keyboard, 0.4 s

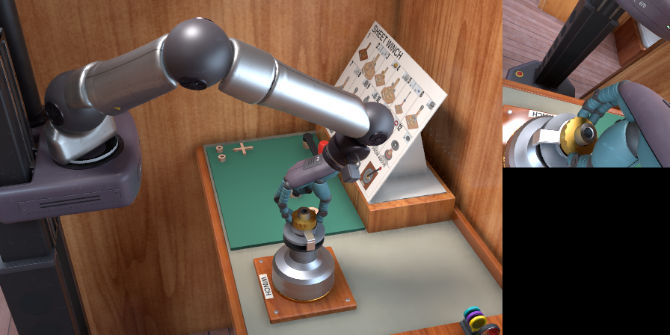R 77 761 920, 0 100 0, -98 0 19, 41, tips 15 17 124, 24 73 126, 7 73 125, -10 43 56, -22 42 51. Base. Camera 954, -2 57 82, 100 3 0

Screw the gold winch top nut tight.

> x15
